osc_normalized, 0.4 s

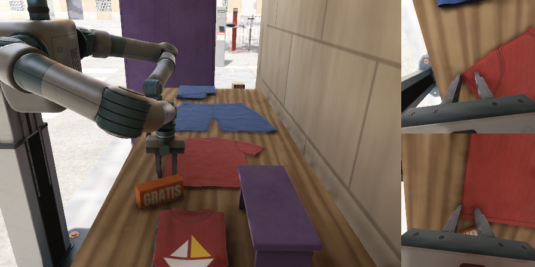R 480 -128 14, 0 0 -100, 100 1 0, 40. L 384 179 14, 0 -1 -100, 100 2 0, 39. Base. Camera 631 -1077 593, -3 92 -38, 100 4 1

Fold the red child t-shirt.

[0.027, 0.004, -0.002, -0.010, -0.004, -0.001, 0.64, 0.025, -0.001, -0.003, 0.000, 0.000, 0.000, 0.54, 0.000, 0.000, 0.000]
